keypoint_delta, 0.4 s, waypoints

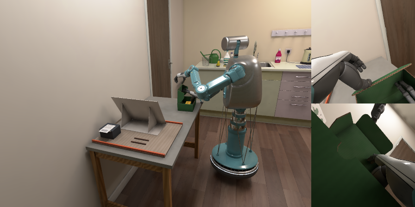R 279 699 1897, -79 54 31, -53 -84 10, 96, tips 15 -36 106, 22 130 107, 4 128 108. L 210 493 1797, -8 89 46, 92 24 -31, 36, tips 15 -23 124, 21 -74 125, 4 -74 125. Base. Camera 771, -2 37 93, 100 6 0

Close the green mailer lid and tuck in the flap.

R499514502501500500501500500t504487488i500500501m499506500 L499533500533500489512510497t499511501i500500500m500499499 B500500500
